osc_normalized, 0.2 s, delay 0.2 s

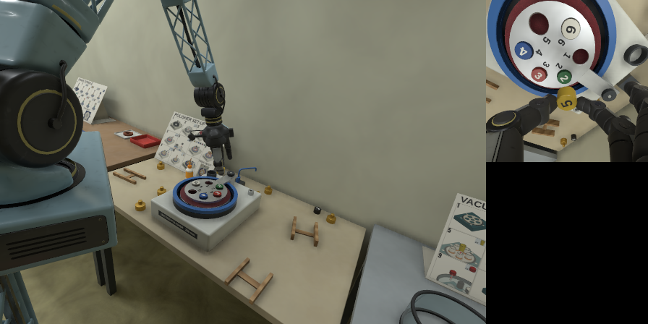R 570 285 220, 22 -8 -97, 50 87 4, 25, tips 0 -26 175, 30 94 176, 0 23 177, -30 96 176. Base. Camera 162 -456 630, 52 75 -41, 85 -51 13

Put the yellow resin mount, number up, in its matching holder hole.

[-0.182, 0.022, 0.012, 0.012, -0.008, -0.219, 0.87, 0.000, 0.000, 0.000, 0.000, 0.000, 0.000, 0.000, 0.000, 0.000, 0.000, 0.000, 0.000, 0.000, 0.000, 0.000]
